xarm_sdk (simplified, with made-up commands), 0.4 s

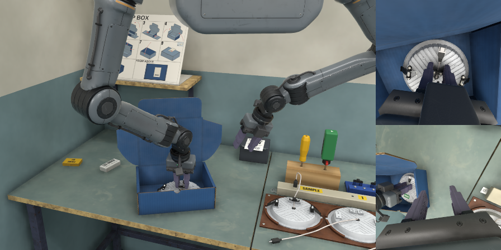R 252 -126 181, 30 30 -90, 8 -95 -29, 50. L 265 92 39, 20 -8 -98, -38 -92 0, 24. Base. Camera -809 268 687, 92 -17 -36, -17 -98 1
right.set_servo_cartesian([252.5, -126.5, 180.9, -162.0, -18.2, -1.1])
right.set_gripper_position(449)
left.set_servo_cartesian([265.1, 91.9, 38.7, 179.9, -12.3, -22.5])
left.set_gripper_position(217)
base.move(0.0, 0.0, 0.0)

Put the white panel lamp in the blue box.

right.set_servo_cartesian([252.3, -126.6, 181.1, -162.0, -18.2, -1.1])
left.set_servo_cartesian([260.7, 92.0, 68.1, 179.8, -12.3, -22.5])
left.set_gripper_position(326)
